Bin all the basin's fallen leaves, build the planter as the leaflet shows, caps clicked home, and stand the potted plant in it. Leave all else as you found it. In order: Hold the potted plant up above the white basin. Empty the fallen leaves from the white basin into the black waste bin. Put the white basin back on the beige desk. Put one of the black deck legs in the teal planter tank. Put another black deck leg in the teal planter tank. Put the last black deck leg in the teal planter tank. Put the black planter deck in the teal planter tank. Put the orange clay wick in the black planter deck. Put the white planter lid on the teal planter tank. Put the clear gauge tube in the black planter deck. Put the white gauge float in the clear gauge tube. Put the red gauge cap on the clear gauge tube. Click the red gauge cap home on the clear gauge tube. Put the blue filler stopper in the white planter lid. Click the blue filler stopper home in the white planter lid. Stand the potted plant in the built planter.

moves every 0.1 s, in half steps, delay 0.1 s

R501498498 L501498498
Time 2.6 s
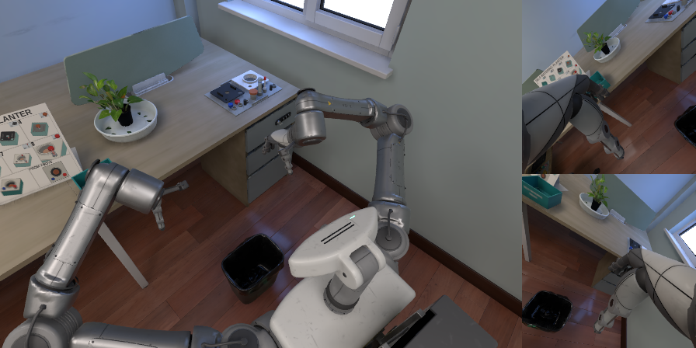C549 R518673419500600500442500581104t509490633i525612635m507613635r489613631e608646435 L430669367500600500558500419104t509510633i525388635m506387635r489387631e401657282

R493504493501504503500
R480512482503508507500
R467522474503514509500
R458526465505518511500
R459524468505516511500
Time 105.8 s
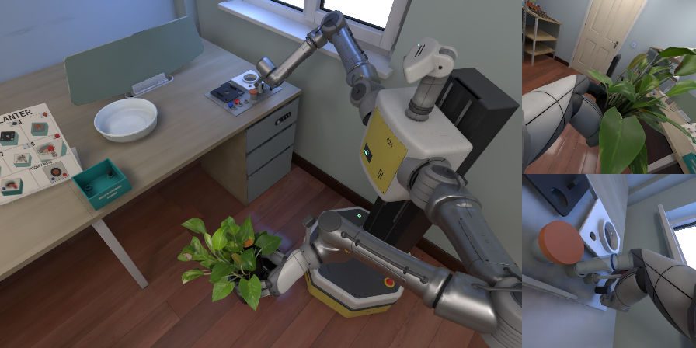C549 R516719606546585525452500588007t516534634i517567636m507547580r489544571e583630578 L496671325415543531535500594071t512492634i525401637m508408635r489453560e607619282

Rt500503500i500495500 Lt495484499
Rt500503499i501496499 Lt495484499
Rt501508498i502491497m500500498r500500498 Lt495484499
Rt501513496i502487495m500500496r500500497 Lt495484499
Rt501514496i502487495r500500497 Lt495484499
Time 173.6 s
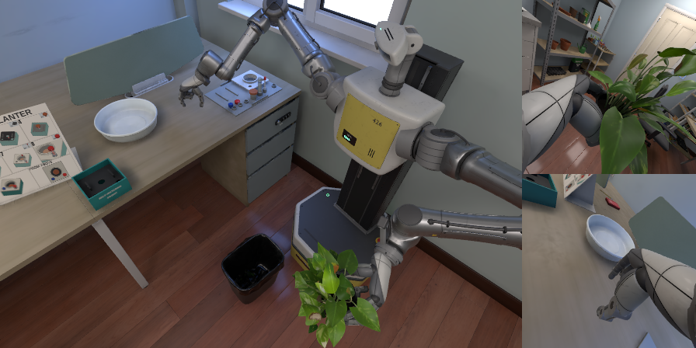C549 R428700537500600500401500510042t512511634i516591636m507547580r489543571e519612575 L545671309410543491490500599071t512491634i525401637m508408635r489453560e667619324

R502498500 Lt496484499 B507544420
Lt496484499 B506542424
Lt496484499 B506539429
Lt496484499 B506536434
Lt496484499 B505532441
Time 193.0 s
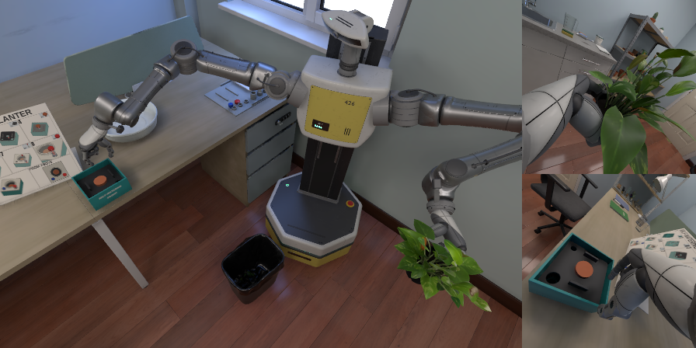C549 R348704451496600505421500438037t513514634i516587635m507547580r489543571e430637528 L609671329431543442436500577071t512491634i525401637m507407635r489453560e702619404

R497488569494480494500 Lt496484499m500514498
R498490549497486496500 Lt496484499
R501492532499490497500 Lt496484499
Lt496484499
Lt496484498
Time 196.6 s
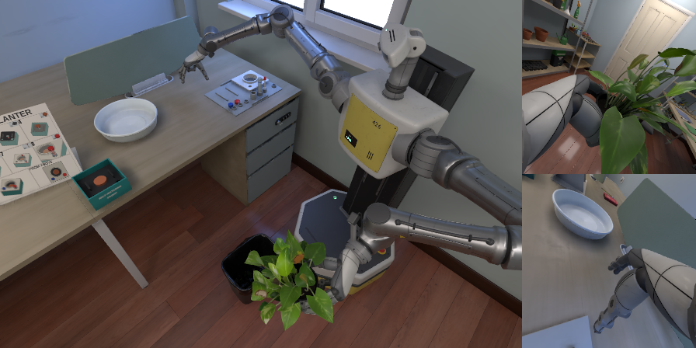C549 R423702593500600500400500490104t509490633i526612635m507613636r489543571e527627584 L525671316410543504504500600071t512491634i525400637m508408635r489453560e647619313

Lt495484499 B506539428
Lt495484499 B506536433
Lt495484499 B505533440
Lt495484499 B504530446
Lt495484499m499514497 B503525454
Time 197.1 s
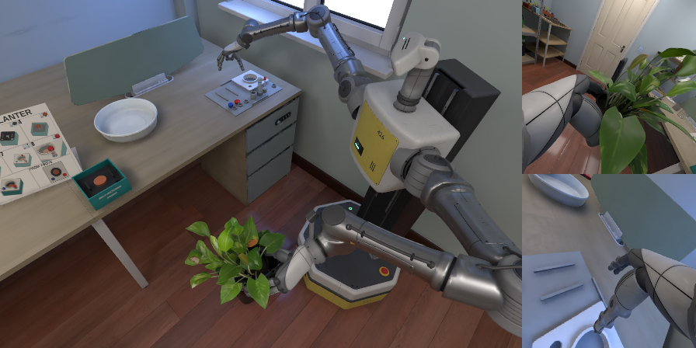C549 R467702619500600500401500515104t509490633i526612635m507613636r489543571e566627584 L497671326414544526529500596071t512491634i525400637m508408636r489453560e614619292

Lt495484498 B503520462
Lt495484498 B502516471
Lt495484498 B501511480
Lt495484499 B500506490
Lt495484499
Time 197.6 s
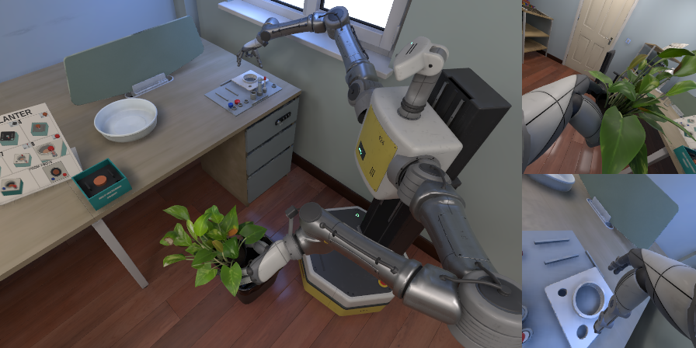C549 R488701628500600500403500526104t509490633i526612635m507613636r489543571e586627581 L485671332417543535539500592071t512491634i525400637m507408635r489453560e595619285

Lt495484499
Lt495484499
Lt495484499
Lt495484499
Lt495484499
Lt495484499
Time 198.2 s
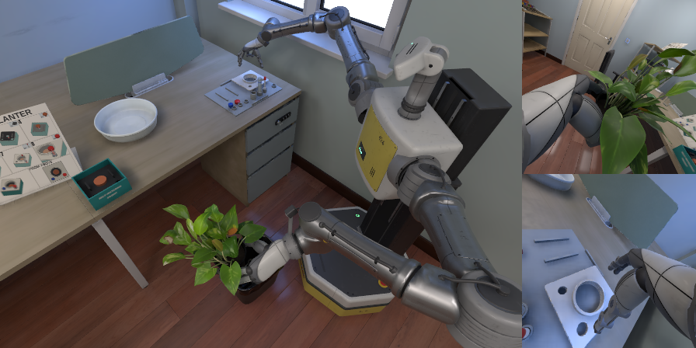C549 R489702628501600500403500526104t509490633i526612635m507613636r489543571e587627581 L485671333417543535539500592071t512492634i525400637m507408635r489453560e595619284

Lt495484499
Lt495484499
Lt495484499
R502496496 Lt495484499
R499496488500498500500 Lt495484499
R496496483 Lt495484499
R496496483501498502500 Lt494484499
R498496487499498503500 Lt494484499
Lt494484498
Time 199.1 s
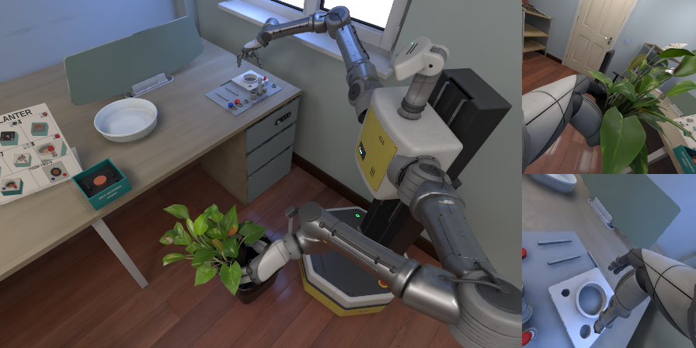C549 R488701625500600500403500525104t509490633i526612635m507613636r489543571e587627581 L485671333417543535539500592071t512492634i525400637m507408635r489453560e595619284

R502498496 Lt494484498
Lt494484498
Lt494484499
Lt494484499
R502496499 Lt494484499
Lt494484499
Lt494484499
Lt494484499
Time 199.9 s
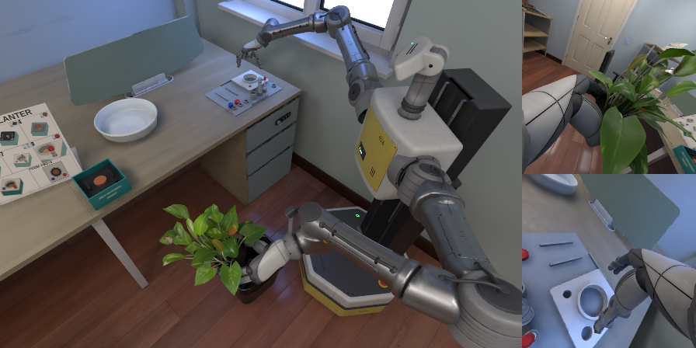C549 R487701625500600500403500524104t509490633i526612635m507613636r489543571e587626581 L485671333417543535539500592071t512492634i525400637m507408635r489453560e595619284

Lt494484499
R503500498 Lt494484498
R503512501 Lt494484498
R503528501 Lt494484498
R504546502 Lt494484499
R505554504 Lt494484499
R504554502 Lt494484499
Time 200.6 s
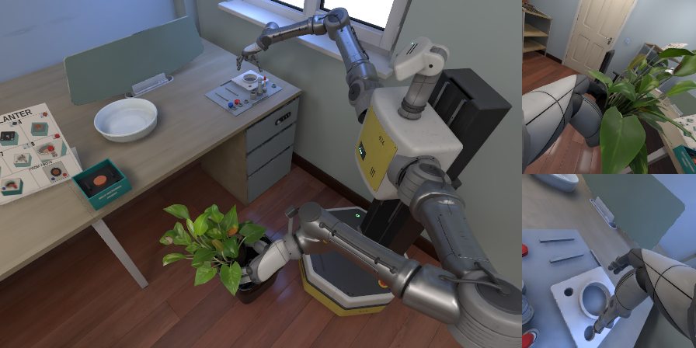C549 R488707625500600500403500524104t509490633i526612635m507613636r489543571e586629581 L485671333417543535539500592071t512492634i525400637m507408635r489453560e595619284

R503546501 Lt494484499
R502532499 Lt494484499
R502520499 Lt494484499
Lt494484499
R504500499 Lt494484498
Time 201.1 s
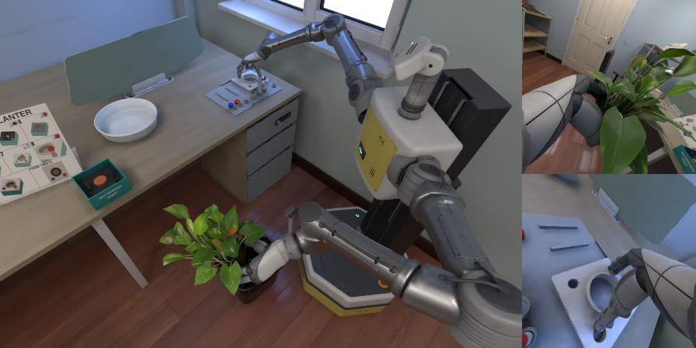C549 R488719625500600500403500524104t509490633i526612635m507613636r489543571e585635583 L485671333417543535539500592071t512492634i525400637m507408635r489453560e595619284

Lt493484498
Lt493484498
Rt501504501i500495501m500498500 Lt493484499
Rt501507501i500492501m500495500 Lt493484499
Lt493484499
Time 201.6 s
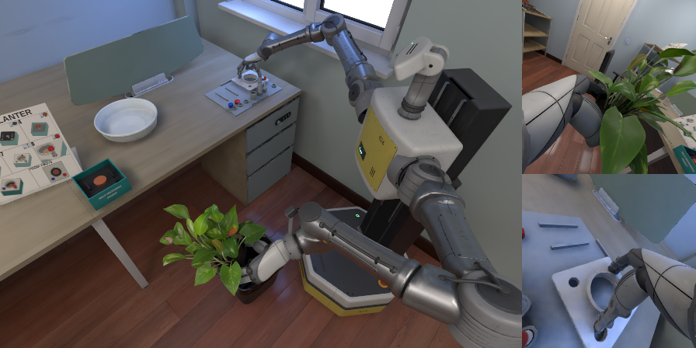C549 R488719625500600500403500524104t509491633i526611635m507613636r489543571e585635583 L485671333417543535539500592071t512492634i525400637m507408635r489453560e595619284

Rt501504500i500495500m500495500 Lt493484499
Rt501503500i500496500m500495500 Lt493484498
Rt501503500i500496500m500495500 Lt493484498
Rt501504500i500495500m500495500 Lt493484498
Ri500501500m500495500 Lt493484499
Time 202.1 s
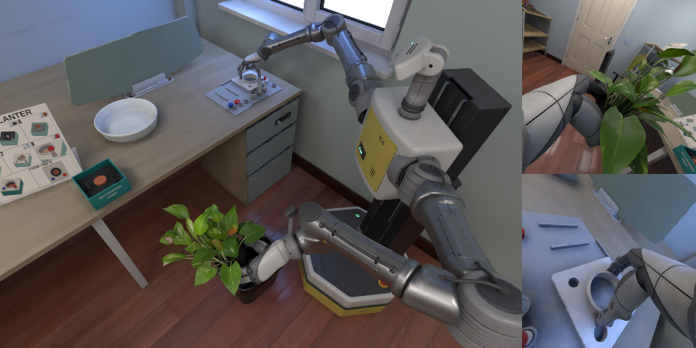C549 R488719625500600500403500524088t510499634i526602636m507605635r489543571e585635583 L485671333417543535539500592071t512492634i525400637m507408635r489453560e595619284

Rt500499500m500495500 Lt493484499
Rm500495500 Lt493484499
Rt500507501i500496500m500497500 Lt493484499
Rt501521501i499490501m500493500r500501497 Lt493484498
Rt502532499i499485501m500488499r500500497 Lt493484498
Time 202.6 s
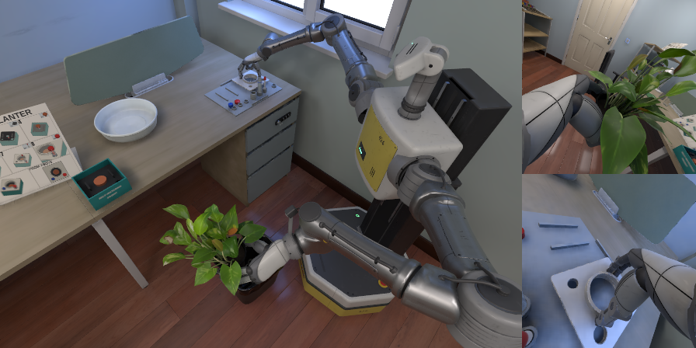C549 R488719625500600500403500524085t510499634i526600636m507601635r489543571e585635583 L485671333417543535539500592071t512492634i525400637m507408635r489453560e595619284

Rt502532499i499486501m500486499r500500497 Lt493484498
Rt501530498i499485500r500500497 Lt493484499m501514498
Rt501530498m499485499r500500497 Lt493484499
Rt501530498r500500497 Lt493484499
Rt501530499r500501497 Lt493484498
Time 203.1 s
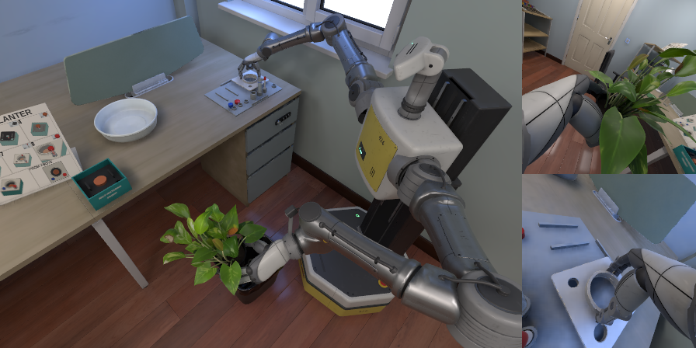C549 R488719625499600500403500524082t511502634i526600635m507601635r489544566e585635583 L485671333417543535539500592071t512492634i525400637m508408635r489453560e595619284

Rt501530499m500485499r500501497 Lt493484498
R502494499t501530499r500501497 Lt493484498
R502480499t501530499 Lt493484498
R502460499t501530499r500501498 Lt493484499
R502436499t501530499 Lt493484499
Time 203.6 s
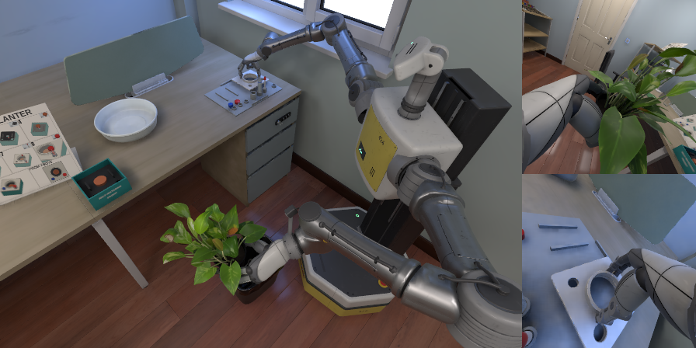C549 R488717626500600500403500524082t511502634i526600635m507601635r489545562e585635583 L485671333417544535539500592071t512491633i525400637m509408635r489453560e595619284

R503418498t501530498r500501499 Lt493484499
R503418498t501530498r500501499 Lt493484498
R502426499t501530498 Lt493484498
R502448499t501530499 Lt493484498m499514497
R502466499t501530499 Lt493484499
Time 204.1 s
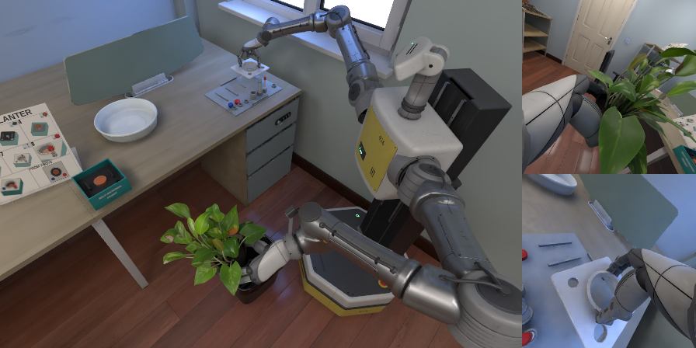C549 R488699625499600500403500524082t511502634i526600635m507601635r489546560e587626581 L485671333417543535539500592071t512491633i525400637m509408635r489453560e595619284

R502482499t501530499 Lt494484499
Rt501530499 Lt494484499
Rt501530499 Lt494484499
Rt501530499 Lt494484499
Rt501530498 Lt494484499
Rt500530498 Lt494484499 B500497505
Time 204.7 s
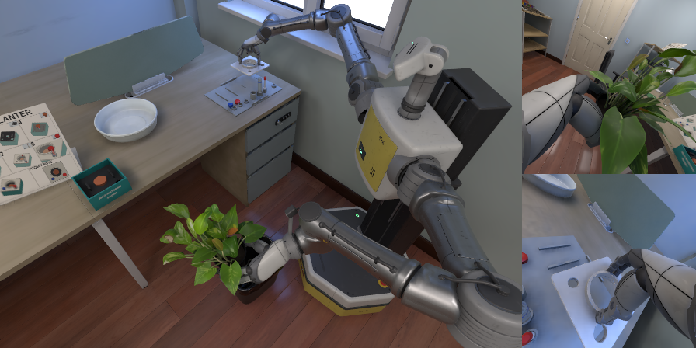C549 R488697625500600500403500524082t511502634i526600635m507600635r489546560e588625580 L485671333417543535539500592071t512492634i525400637m508408635r489453560e595619284

Rt500530499 Lt494484499 B499493514
Rt500530499 Lt494484499 B499487524
Rt500530499 Lt494484499 B499482533
Rt500530499 Lt494484499 B499477541
Rt500530498 Lt494484499 B499473549
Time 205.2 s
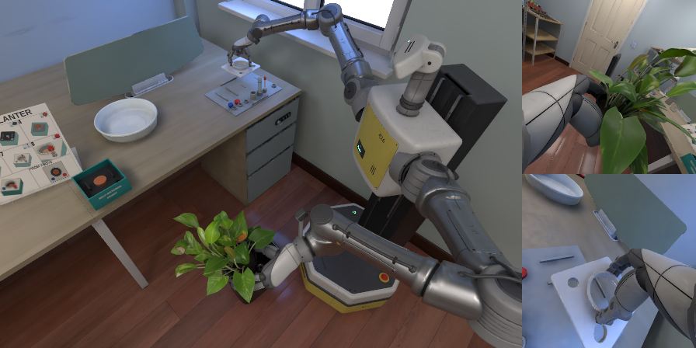C549 R473696620500600500401500517082t511502634i526599635m507600635r489546560e578625582 L494671327415543529532500595072t512492634i525400637m508408635r489453560e604619287

Rt500530498 Lt494484498 B499469557
Rt500530498 Lt494484498 B499466565
Rt500530499 Lt494484498 B499462571
Rt500530499 Lt494484499 B500459575
Rt500530499 Lt494484499 B500457579
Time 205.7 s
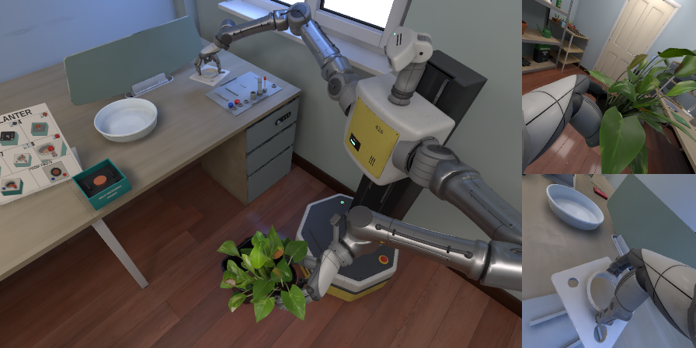C549 R432696597500600500400500494082t511502634i526600635m507600635r489546560e545625584 L519671317410543509510500600071t512492634i525400637m508408635r489453560e634619302

Rt500530499 Lt494484499 B500456581
Rt500530498 Lt494484499 B500455583
Rt500530498 Lt494484499 B500455584
R504494500t500530498 Lt494484499 B500455584
Rt500530499 Lt494484499 B500456583
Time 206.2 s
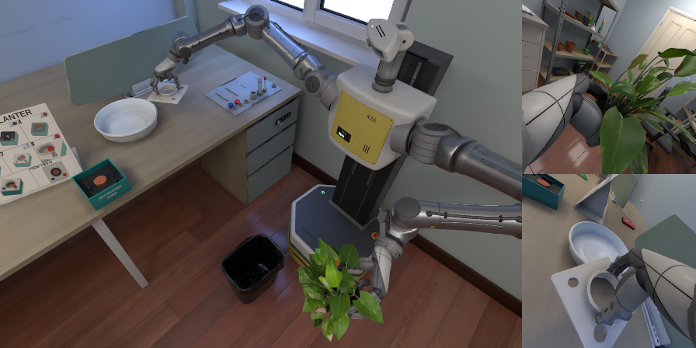C549 R388697553500600500407500464082t511502634i526600635m507600635r489546560e500625575 L554671312412543481479500598071t512492634i525400637m508408635r489453560e668619332

Rt500530499 Lt494484499 B499457580
Rt500530499 Lt494484499 B499459576
Rt500530499 Lt494484499 B499462571
Rt500530498 Lt494484499 B500465565
Rt500530498 Lt494484499 B499469558
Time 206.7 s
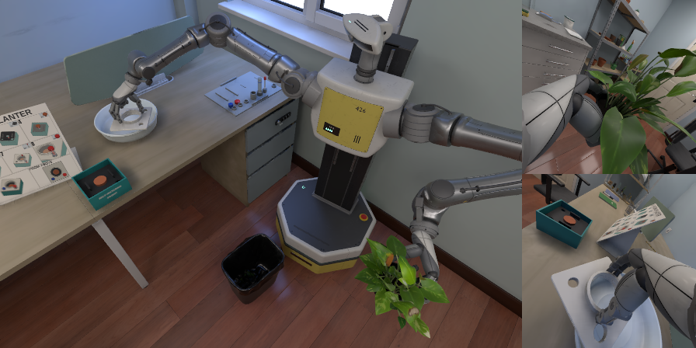C549 R360697503500600500420500440082t511502634i526599635m507600635r489546560e461625554 L587671317420543458453500588072t512492634i525400637m508408635r489453560e692619369

Rt500530498 Lt494484498 B499472551
Rt500530499 Lt494484498 B499477543
Rt500530499 Lt494484499 B499481535
Rt500530499 Lt494484499 B499487526
Rt500530498 Lt494484499 B500492516
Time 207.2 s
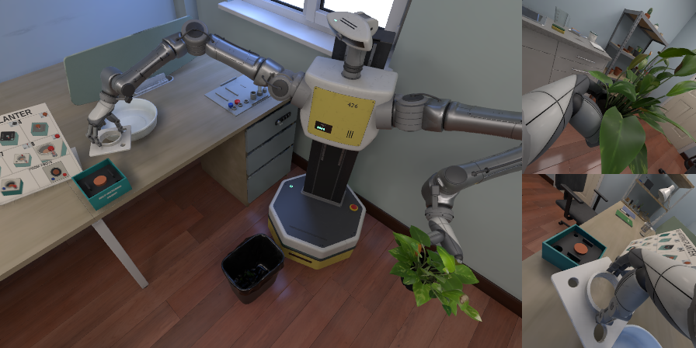C549 R351697471500600500431500428082t511502634i526600635m507600635r489546560e441624536 L605671324428543445439500580072t512492634i525400637m508408635r489453560e701619395

Rt500530498 Lt494484499 B500496507
Rt500530498 Lt494484499
Rt500530499 Lt494484499
Rt500530499 Lt494484499
Rt500530499 Lt494484499
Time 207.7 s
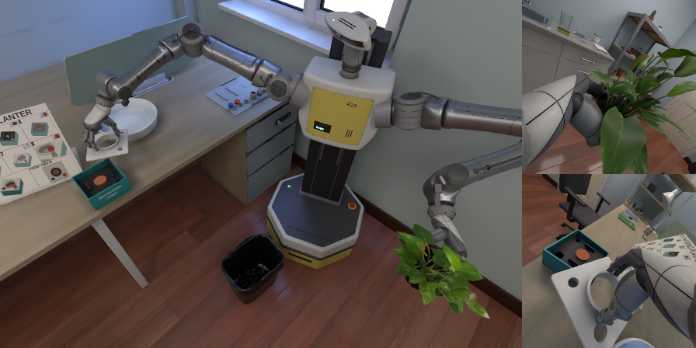C549 R350696466500600500433500426082t511502634i526600635m507600635r489546560e438624533 L607671325430543444438500578072t512492634i525400637m508408635r489453560e702619399

Rt500530498 Lt494484499
Rt500530498m500486499 Lt494484499
Rt499530498 Lt494484499
Rt499530499 Lt494484499
Rt499530499 Lt494484498
Rt499530499 Lt494484498
R503496499500504500500t499530498 Lt494484499
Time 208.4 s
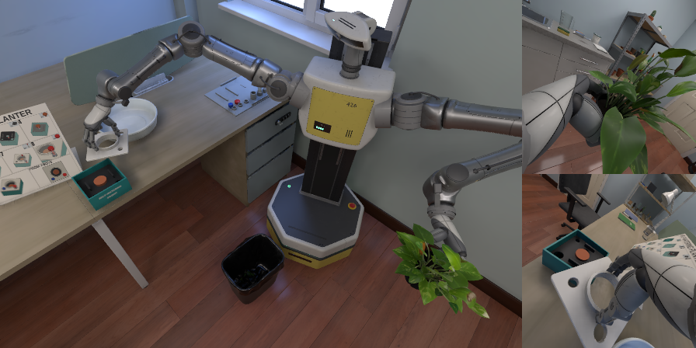C549 R350696467500600500432500426082t511502634i526599635m507600635r489546560e438625533 L607671325430543444438500578071t512492634i525400637m508408635r489453560e701619399

R501494494500508500500t499530498 Lt494484499
R500494487500516500500t499530498 Lt494484499
R499494479500524500500t499530498 Lt495484499
R498496472500530500500t499530499i498485501 Lt495484499
R496494469499532502500t499530499 Lt495484499
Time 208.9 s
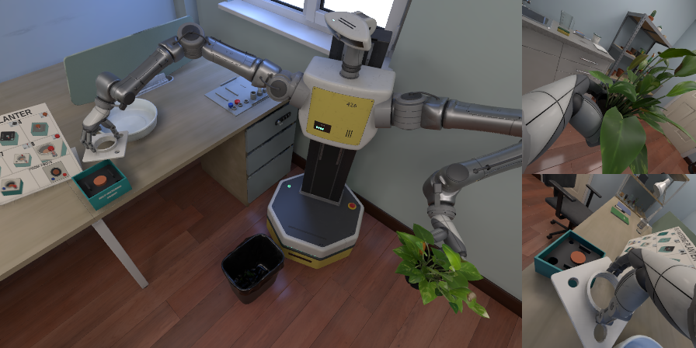C549 R350696463501600500423500437082t511502634i526600635m507600635r489546560e437626533 L607671325430543444438500578072t512492634i525400637m508408635r489453560e701619399

R497494467499534502500t499530499 Lt495484499
R497494467500536500500t499530498 Lt495484499
R497494467500536500500t499530498 Lt495484499
R496494469499536502500t499530498 Lt495484499
R496494469499536502500t499530498 Lt495484499
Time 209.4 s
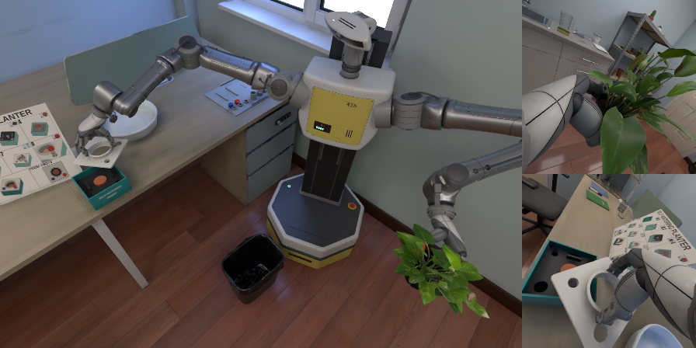C549 R348696453500600500406500467082t511502634i526600636m507601635r489546560e433637528 L607671325430544444438500578072t512492634i525400637m508408635r489453560e701619399

R497494467500536500500t499530498 Lt495484499
R497494467502536501500t499530498 Lt495484499
R497494467502536501500t499530498 Lt495484499
R497494467500534500500t499530498 Lt495484499
R497494467500534500500t499530498 Lt495484499
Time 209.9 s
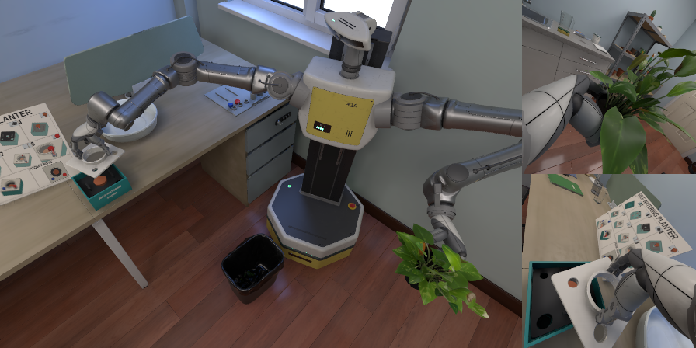C549 R346695445500600500400500497082t511502634i526600636m507601635r489546560e429646518 L607671325430544444438500578072t512492634i525400637m508408635r489453560e701619399

R498494470502532501500t499530498 Lt495484499
R498494472502530501500t499530498 Lt495484499
R499494479500522500500t499530498 Lt495484499
R502496487500514500500t499530498 Lt495484499
R503496495501508503500t499530498 Lt495484499
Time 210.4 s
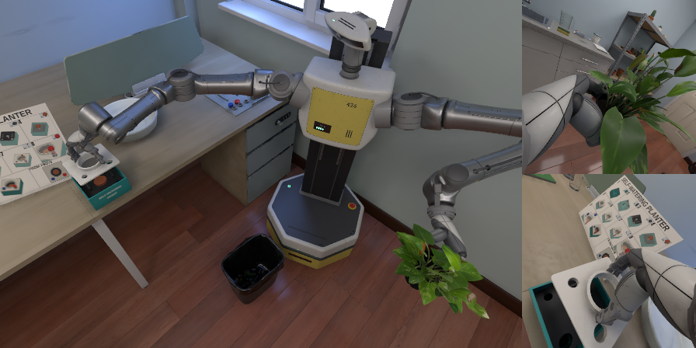C549 R345695438501600500403501522082t511502634i526600636m507601635r489546560e428654502 L607671325430544444438500578072t512492634i525400637m508408635r489453560e701619399

Rt499530498 Lt495484499
Rt499530498 Lt495484499
Rt499530498 Lt495484499
Rt499530498 Lt495484499
Rt499530498 Lt495484499
Rt499530498 Lt495484499
Rt499530498 Lt495484499
Rt499530498 Lt495484499
Rt498530498 Lt495484499
Rt498530498 Lt495484499
Rt498530498i499485500 Lt495484499
Rt498530498 Lt495484499
R504494502t498530498 Lt495484499
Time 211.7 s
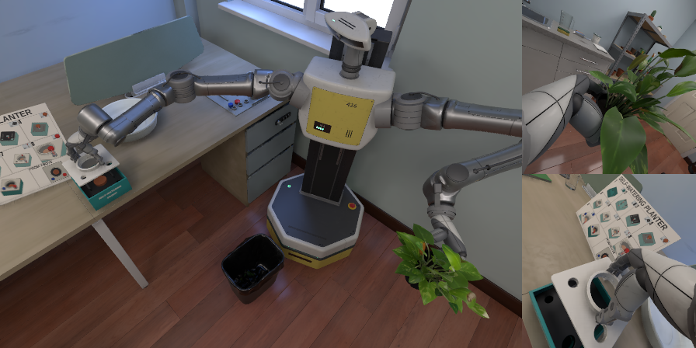C549 R345695437500600500403500524082t511502634i526600636m507601635r489546560e428655500 L607671325430543444438500578072t512492634i525400637m508408635r489453560e701619399

Rt498530498 Lt495484499
Rt498530499 Lt495484499
Rt498530499 Lt495484499
Rt498530499 Lt495484499
R504496500t498530498 Lt495484499
R512496490t498530498 Lt495484499
R523500478t498530498 Lt495484499
R526514471500502500500t498530498 Lt495484499
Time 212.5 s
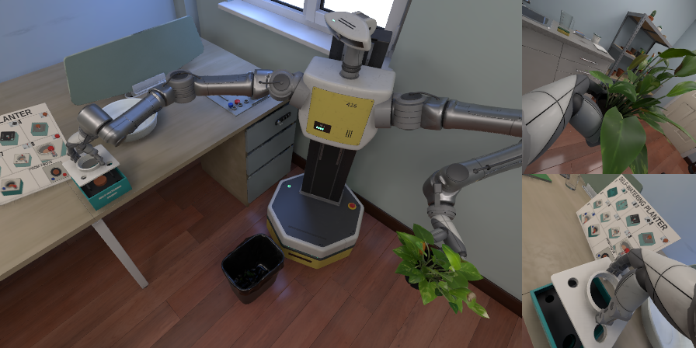C549 R346695436500600500403500524082t511502634i526599636m507600635r489546560e428655500 L607671325430543444438500578072t512492634i525400637m508408635r489453560e701619399

R525528473t498530498 Lt495484499
R515536483t498530498 Lt495484499
R506536496t498530498 Lt495484499
R504526502t498530498 Lt495484499
R504514502t498530498 Lt495484499
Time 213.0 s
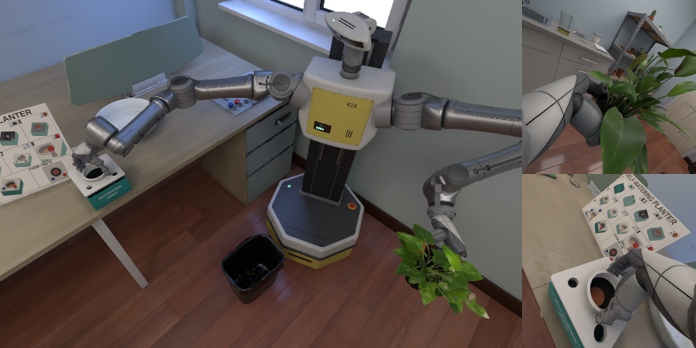C549 R350703431500600500403500525082t511502634i526599636m507600635r489546560e428659498 L607671325430543444438500578072t512492634i525400637m508408635r489453560e701619399

R504504502t498530498 Lt495484499
Rt498530498 Lt495484499
Rt498530498 Lt495484499
Rt498530499 Lt495484499m499513498
Rt498530499 Lt495484499
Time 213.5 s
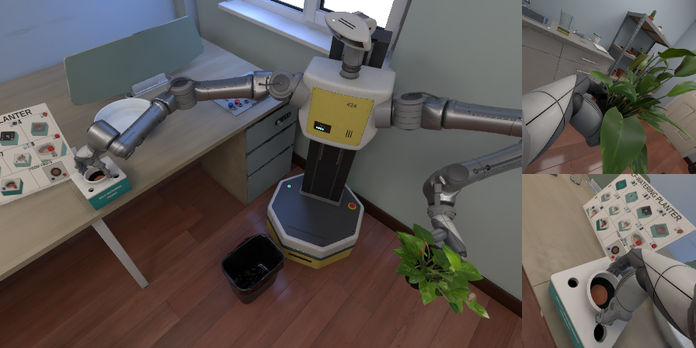C549 R350705431500600500403500525082t511502634i526600636m507601635r489546560e428660498 L607671325430543444438500578072t512492634i525400637m508408635r489453560e702619399

R502500501t498530498 Lt495484499
R502504501t498530498 Lt495484499
Rt498530498 Lt495484499
Rt498530498 Lt495484499
R503498504498500499500t498530498 Lt495484498
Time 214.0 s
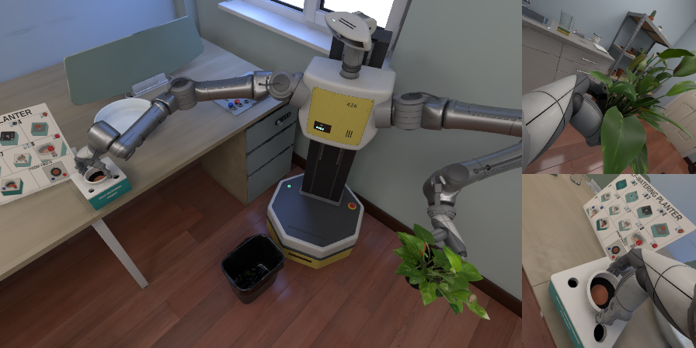C549 R350706431499600500403499525082t511502634i526599636m507600635r489546560e428661498 L607671325429543444438500578071t512492634i525400637m507408635r489453560e702619399

Rt498530498 Lt495484498
Rt498530498 Lt495484498
R502500501t499522500i499489501m500489500 Lt495484499
Rt499507500i499496500m500496500 Lt495484499
R502498501t500499500i500501500m500501500 Lt495484499m501514498
Lt495484499
R502494501i500501500m500501500 Lt494484499
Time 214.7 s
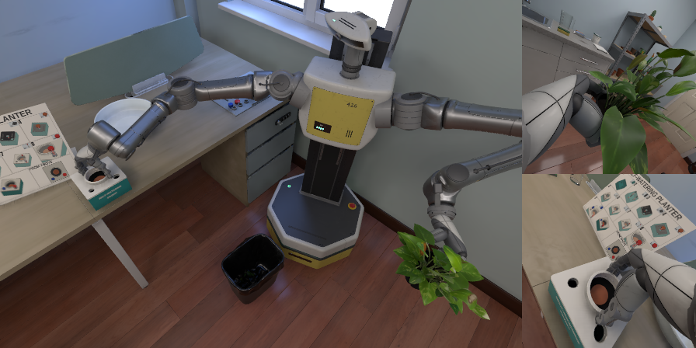C549 R350706431499600500403499525085t510500634i526601635m507602635r489546560e428661498 L607671325429543444438500578071t512491634i525400637m507408635r489453560e701619399

R504480502t500500501i500501500m500501500e498486495 Lt494484499
R504464502t500498500i500503500m500503500 Lt494484498
R504460502t499494500i500507500m500507500r500499503 Lt494484498
R502468501t499493499i500507500r500499506 Lt494484498
R501482503t499495500r500499507 Lt494485499
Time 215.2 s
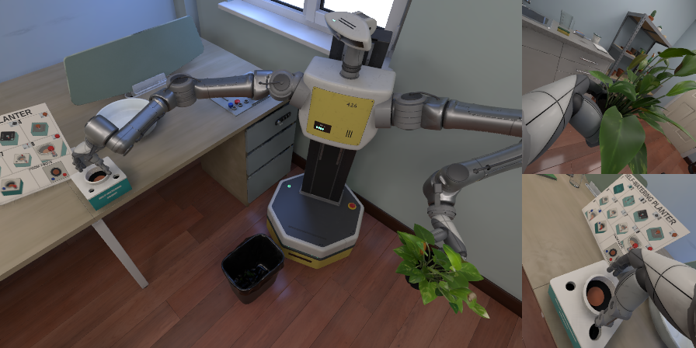C549 R350700431500600500403500525095t510495634i526607635m507607635r489546561e428658498 L607671325429543444438500578071t512491634i525400637m508407636r489453560e701619399

R501492503i499501500r500499506 Lt494485499
Rr500499505 Lt495485499
Rr500499504 Lt495484499
R504496505t500501500i500498500m499498500r500499503 Lt495484499
R515494514500498500500t501504500i500495500m499495500 Lt495484499
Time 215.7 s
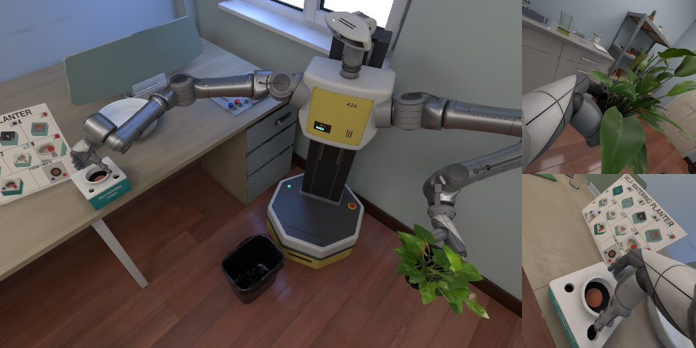C549 R350699431500600500403500525101t509492634i526609635m507609635r489544570e428657498 L607671325430543444438500578071t512491634i525400637m508408636r489453560e701619399

R527488530500496500500t501508500i500492500m500491500 Lt495484499
R544482550500492500500t502510500i500490500m500490500 Lt495484499
R558476566500490500500t502510500i500489500m500489500 Lt495484499m499514497
R569474576500488500500t502510500i500489500m500489500 Lt495484499
R572472579499488497500t502511500i500489500m500489500 Lt495484499
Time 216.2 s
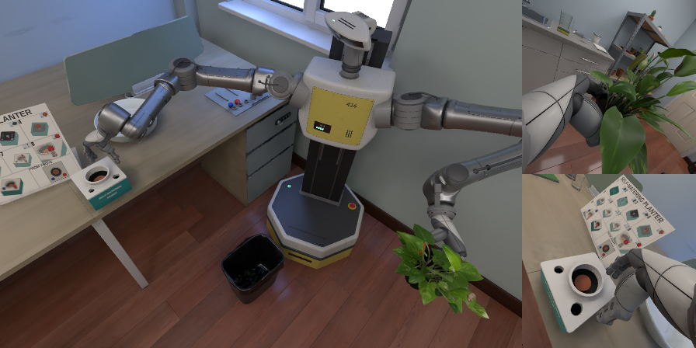C549 R360695442499600500402499519075t511505634i525595636m507596635r489543572e428650514 L607671325429543444438500578071t512491634i525400637m508408635r489453560e702619399

R573472578499488497500t502511500i500489500m500489500 Lt495484498
R572472575501488498500t502510500i500489500m500489500 Lt495484498
R566474569501488498500t501509500i500495500m500495500e568364544 Lt495484498
R558476563500490496500t500503500i500496500m500496500e565388531 Lt495484499
R542482546500494496500t500503500i500499500e549426518 Lt495484499
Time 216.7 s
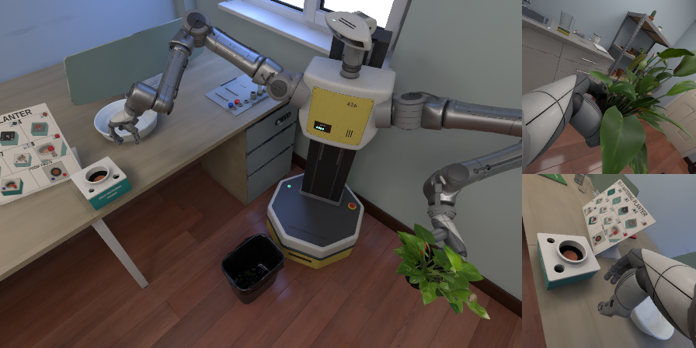C549 R377689461498600500400498508045t514520634i525581636m507581635r489543572e442616535 L607671325429543444438500578071t512491633i525400637m507408635r489453560e701619399

R527490532499496497500i500497500m500498500e531456509 Lt495484499
R512496515t500510499i500494499m500494499r500500497 Lt495484499
R504496506t499500500i500499500m500499500r500500499 Lt494484499
Rt500499500i500502500m500501500r500500501 Lt494484499
Rr500500502 Lt494484499
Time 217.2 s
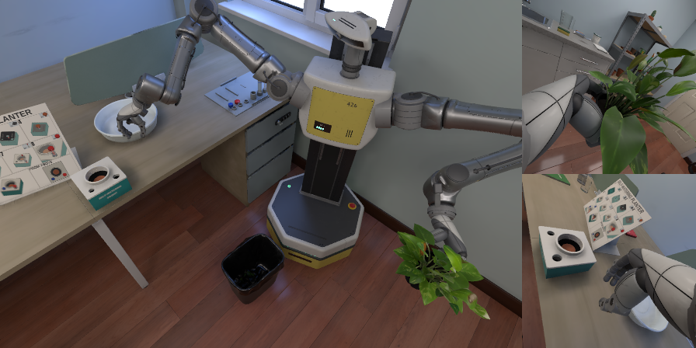C549 R382688466500600500400500506036t514524634i525577635m507577635r489543570e450604538 L607671325430543444438500578071t512492634i525400637m507408635r489453560e701618399

Rr500500501 Lt494484499
Lt494484499 B500503495
Lt494484498 B501507487
Lt494484498 B501513477
Lt494484498 B502518468
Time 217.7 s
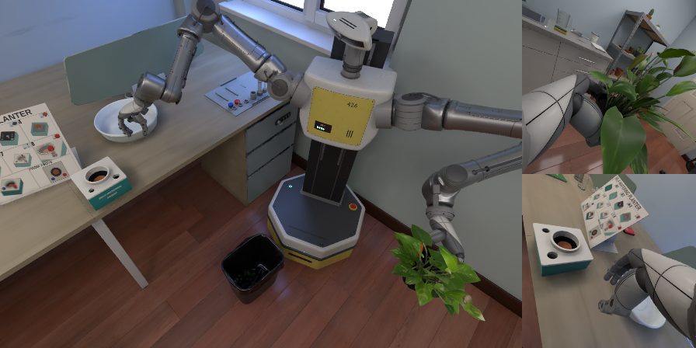C549 R383688471500600500400500508042t514522634i525580635m507579635r489543572e452604540 L604671324428543446440500580071t512492634i525400637m507408635r489453560e701618396

Lt494484499 B503524459
Lt494484499 B504528450
Lt494484499 B504532442
Lt494484499 B505536436
Lt494484499 B505539430
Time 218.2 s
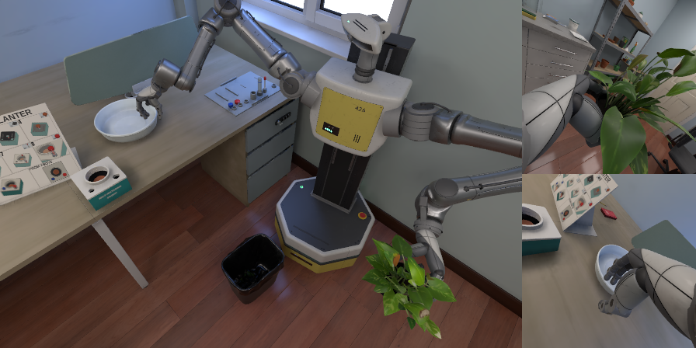C549 R393688499500600500403500526042t514522634i525580635m507579635r489543572e471604554 L585671316420543459455500589071t512492634i525400637m507408635r489453560e694618373

Lt494484499 B506542425
Lt494484498 B507544421
Lt494484498 B507546418
Lt494484498 B507546416
R504498500 Lt494484499 B507546416
